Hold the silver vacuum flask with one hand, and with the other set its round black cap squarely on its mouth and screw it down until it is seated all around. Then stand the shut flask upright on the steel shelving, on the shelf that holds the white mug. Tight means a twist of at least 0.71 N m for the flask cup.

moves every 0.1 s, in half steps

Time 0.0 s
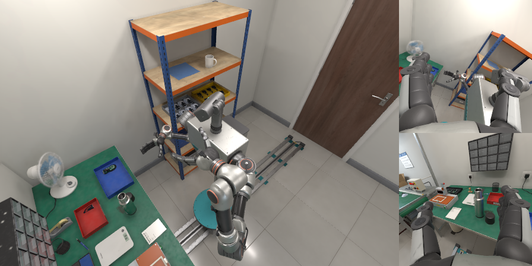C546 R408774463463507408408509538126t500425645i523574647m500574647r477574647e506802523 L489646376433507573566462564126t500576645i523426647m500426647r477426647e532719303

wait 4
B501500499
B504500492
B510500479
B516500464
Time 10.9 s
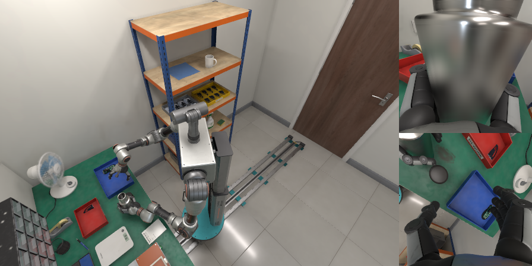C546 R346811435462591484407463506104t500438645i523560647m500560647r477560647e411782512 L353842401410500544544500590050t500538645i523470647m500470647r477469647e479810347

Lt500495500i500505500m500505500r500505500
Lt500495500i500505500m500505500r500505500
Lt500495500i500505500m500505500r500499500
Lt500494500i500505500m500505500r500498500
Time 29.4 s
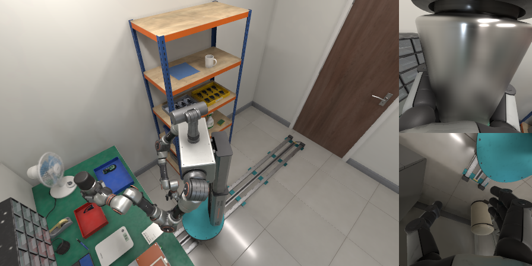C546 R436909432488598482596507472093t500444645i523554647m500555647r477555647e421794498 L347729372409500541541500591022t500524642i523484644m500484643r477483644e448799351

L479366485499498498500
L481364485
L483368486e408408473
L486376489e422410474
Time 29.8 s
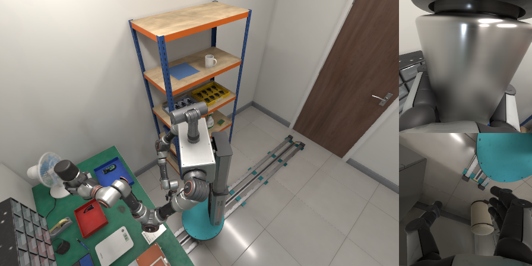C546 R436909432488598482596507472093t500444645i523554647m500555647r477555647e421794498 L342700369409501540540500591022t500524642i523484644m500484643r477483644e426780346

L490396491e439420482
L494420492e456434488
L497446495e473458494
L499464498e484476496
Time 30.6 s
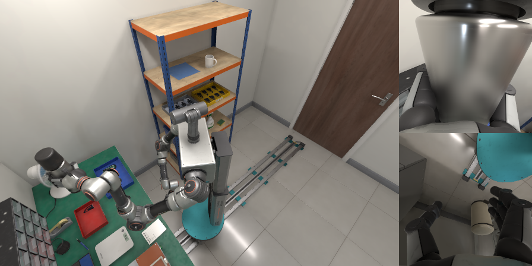C546 R436909432488598482596507472093t500444645i523554647m500555647r477555647e421794498 L340679367408500540540500592022t500524642i523484644m500484643r477483644e414762343

hold
hold
hold
hold
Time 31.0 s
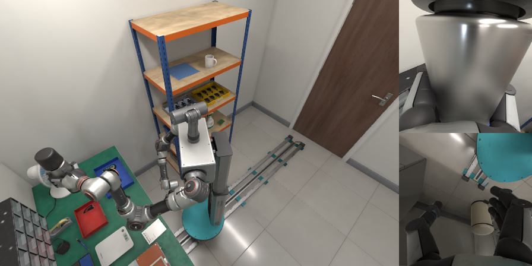C546 R436909432488598482596507472093t500444645i523554647m500555647r477555647e421794498 L340679366408500540540500592022t500524642i523484644m500484643r477483644e414762343

L505494503
hold
hold
hold
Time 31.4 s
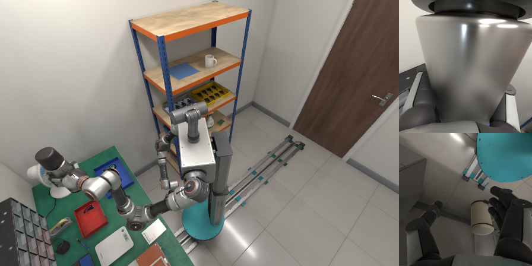C546 R436909432488598482596507472093t500444645i523554647m500555647r477555647e421794498 L340679367408500540540500592022t500524642i523484644m500484643r477483644e414761343

hold
B498499500
L502496500 B495498499
B492496498
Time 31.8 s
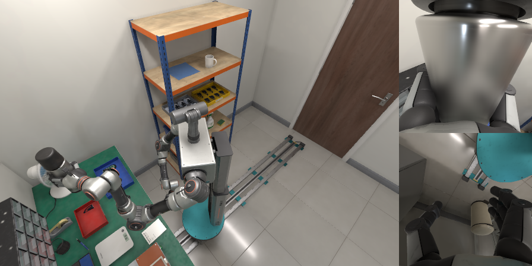C546 R437909432488598482596507472093t500444645i523554647m500555647r477555647e422794499 L340679367408501540540500592022t500524642i523484644m500484643r477483644e415761344

B490493497
B487491497
B483490496
B480488496
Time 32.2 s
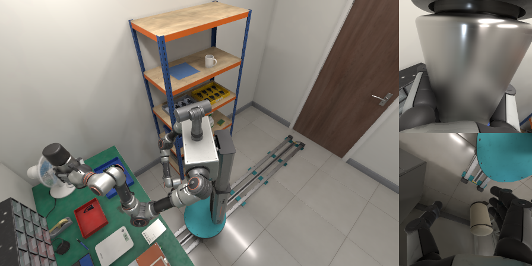C546 R442909437488598482596507471093t500444645i523554647m500555647r477555647e428794504 L345679373409501541541500591022t500524642i523484644m500484643r477483644e419761349

B478486495
B476484494
B473482493
B470481492
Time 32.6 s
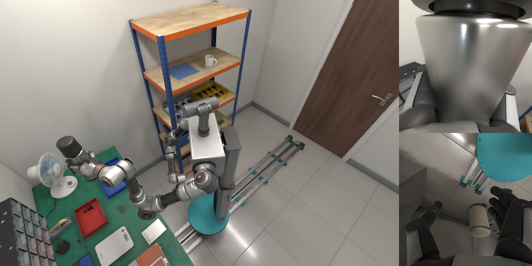C546 R452909446488598482595507470093t500444645i523554647m500555647r477555647e439794514 L354679384410500543543500590022t500524642i523484644m500484643r477483644e427761359

B467479492
B465476492
B463474491
B460473490
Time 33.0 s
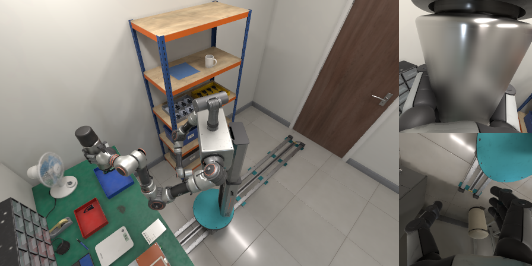C546 R466909460487598483594507467093t500444645i523554647m500555647r477555647e455794528 L366679400411500545545500589022t500524642i523484644m500484643r477483644e439761373

B458471489
B456469489
B455468489
B453465488
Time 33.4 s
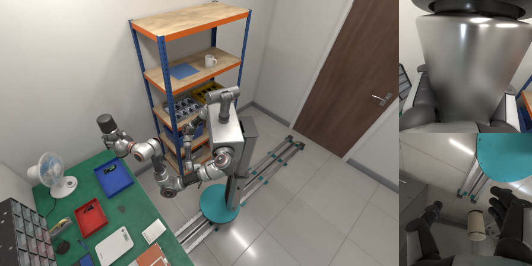C546 R484909477487598483593507464093t500444645i523554647m500555647r477555647e475794545 L383679421412500548548500588022t500524642i523484644m500484643r477483644e454761391

B451464488
B450462487
B449460487
B448459487
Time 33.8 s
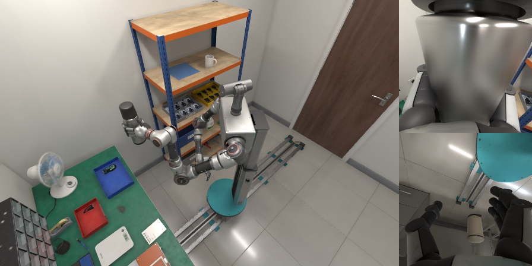C546 R506909497486598484592507460093t500444645i523554647m500555647r477555647e500794565 L402679445414500552552500586022t500524642i523484644m500484643r477483644e473761413

B447457486
B446455486
B446454486
Li500507498m500506499 B445453485
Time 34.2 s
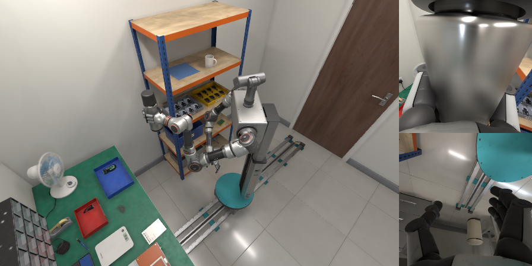C546 R530909520485598484590507457093t500444645i523554647m500555647r477555647e527794588 L424679472417500555555500583022t500524642i523484644m500484643r477483644e493761437

B445451485
B445450485
B445450485
B445448485
